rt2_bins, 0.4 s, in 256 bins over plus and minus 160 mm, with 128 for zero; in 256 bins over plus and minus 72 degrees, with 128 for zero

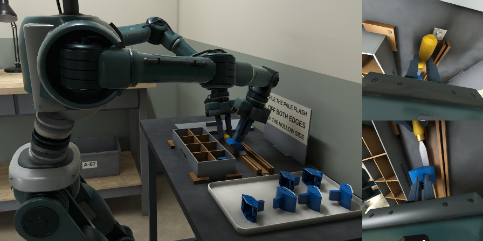R 517 7 65, -36 7 -93, 93 -1 -36, 7. L 519 118 33, 5 -37 -93, 100 -2 6, 18. Base. Camera 43 -955 451, 27 92 -30, 96 -28 1

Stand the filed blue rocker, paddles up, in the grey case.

0 128 115 129 128 126 128 255 128 128 128 128 128 128 255 128 128 128
